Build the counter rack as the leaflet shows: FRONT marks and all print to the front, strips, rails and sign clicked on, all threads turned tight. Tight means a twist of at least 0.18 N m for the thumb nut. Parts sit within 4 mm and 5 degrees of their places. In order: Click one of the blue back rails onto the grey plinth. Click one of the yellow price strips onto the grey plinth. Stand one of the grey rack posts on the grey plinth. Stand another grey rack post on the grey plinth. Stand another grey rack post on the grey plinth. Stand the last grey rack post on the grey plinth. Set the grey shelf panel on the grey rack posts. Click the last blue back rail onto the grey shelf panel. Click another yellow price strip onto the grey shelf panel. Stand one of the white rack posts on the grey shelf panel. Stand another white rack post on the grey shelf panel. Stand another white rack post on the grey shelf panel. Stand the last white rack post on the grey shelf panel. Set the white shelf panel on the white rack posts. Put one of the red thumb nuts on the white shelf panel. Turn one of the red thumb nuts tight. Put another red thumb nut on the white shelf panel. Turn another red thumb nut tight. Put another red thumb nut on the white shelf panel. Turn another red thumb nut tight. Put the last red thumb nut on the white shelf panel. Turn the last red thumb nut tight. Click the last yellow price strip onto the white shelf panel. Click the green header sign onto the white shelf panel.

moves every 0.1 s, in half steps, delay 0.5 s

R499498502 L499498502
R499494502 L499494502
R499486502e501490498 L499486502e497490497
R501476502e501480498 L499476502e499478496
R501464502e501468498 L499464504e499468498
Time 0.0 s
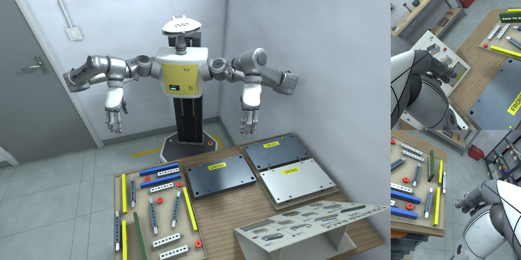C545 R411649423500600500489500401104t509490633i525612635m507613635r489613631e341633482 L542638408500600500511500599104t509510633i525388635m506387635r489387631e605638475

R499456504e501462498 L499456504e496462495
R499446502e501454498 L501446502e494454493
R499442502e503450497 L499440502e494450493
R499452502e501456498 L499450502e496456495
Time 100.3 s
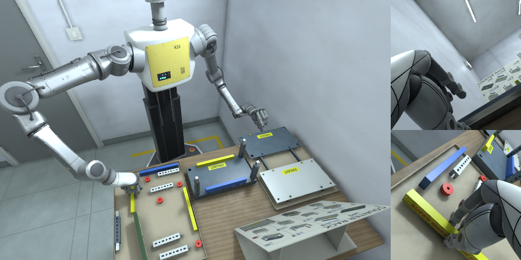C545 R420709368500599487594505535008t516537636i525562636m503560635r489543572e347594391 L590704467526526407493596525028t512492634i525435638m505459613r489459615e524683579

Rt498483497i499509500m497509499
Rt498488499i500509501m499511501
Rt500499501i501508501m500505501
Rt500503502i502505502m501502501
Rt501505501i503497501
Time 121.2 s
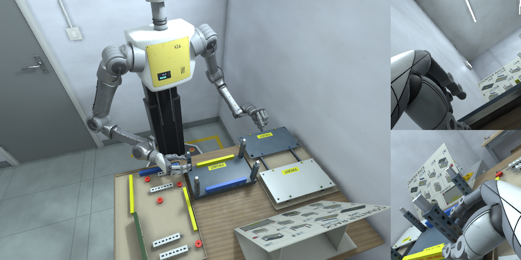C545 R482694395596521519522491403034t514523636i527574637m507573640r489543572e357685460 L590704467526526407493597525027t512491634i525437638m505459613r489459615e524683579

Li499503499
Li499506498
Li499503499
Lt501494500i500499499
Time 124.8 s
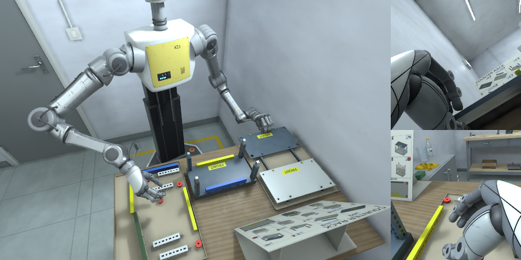C545 R455687356563578508525490404037t514524635i525577636m507577636r489543572e337638411 L593704454526526407493597525015t512492634i521461616m505459613r489459615e529687569

R461474461494500537500 L501498502
R458470471496500537500
R456466480496500537500
R460466493496500530500
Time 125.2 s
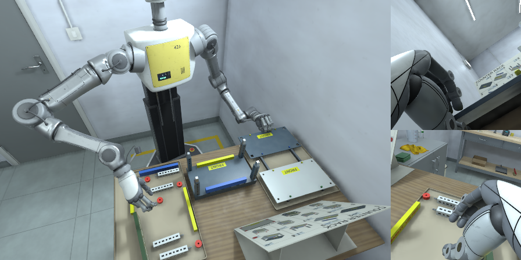C545 R448684345540592504527493404037t514524635i525577636m507577636r489543572e340620400 L593704454526526407493597525015t512492634i521461616m505459613r489459615e529687569

R470472503499502523500
R485484506500500513500
R495494504500500506500
hold
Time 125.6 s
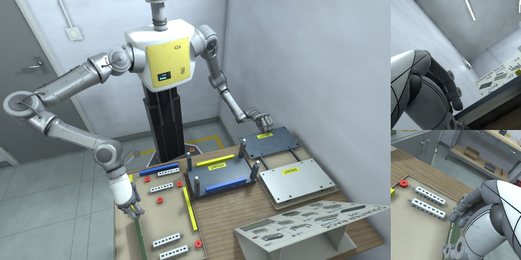C545 R438679337515599501528497404037t514524635i525577636m507577636r489543572e343608395 L593703454526526407493597525015t512492634i521461616m505459613r489459615e529687569

hold
hold
hold
L501500504
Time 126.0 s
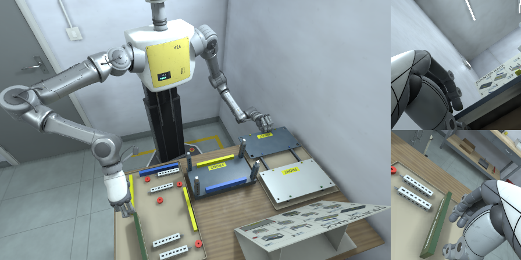C545 R432675337501600500528500404037t514524635i525577636m507577636r489543572e344603394 L593703454526526407493597525015t512492634i521461616m505459613r489459615e529687569

hold
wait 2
Lt504477501
Lt503478501
Lt504478501
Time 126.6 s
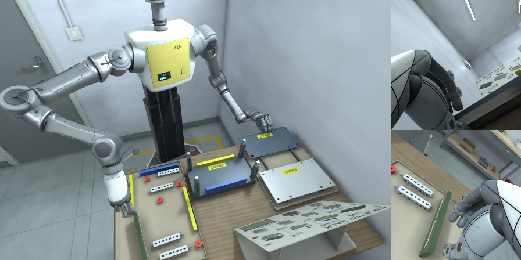C545 R432675337500600500528500404037t514524635i525577636m507577636r489543572e344603394 L593704454526526407493597525015t512492634i521461616m505459613r489459615e529687569

Lt504479499i500501499
Lt504477498i500504497
Lt505471495i500507494m500502499
Lt507465491i500511491m501505498r500500499
Lt508460487i500511490m501508496r500502498
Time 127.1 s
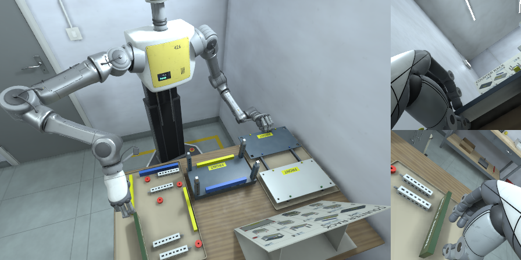C545 R432675337500600500528500404037t514524635i525577636m507577636r489543572e344603394 L593704454526526407493596525002t514478635i521461617m505459613r489459615e529687569

Lt508460486m501509496r500503497
hold
hold
L499486502498500499500r500502499
